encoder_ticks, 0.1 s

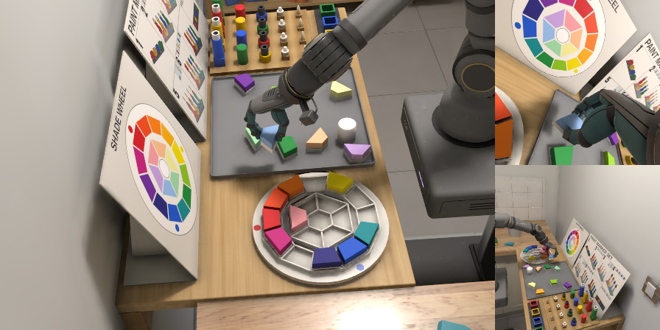R joints 28 6 53 115 -46 43 73, 476 104 91, -1 -1 -100, 94 -35 -1, 24, tips 13 21 104, 17 57 105, 3 58 105. Torso joints 539. Base. Camera 468 880 865, 5 -67 -74, -100 2 -8
2369,2115,2648,3355,1524,2538,2881,24,13,21,104,17,57,105,3,58,105,539,0,0,2048

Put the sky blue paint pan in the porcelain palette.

2210,2200,2699,3299,1431,2761,3176,9,14,35,101,17,48,103,3,55,104,539,0,0,2048
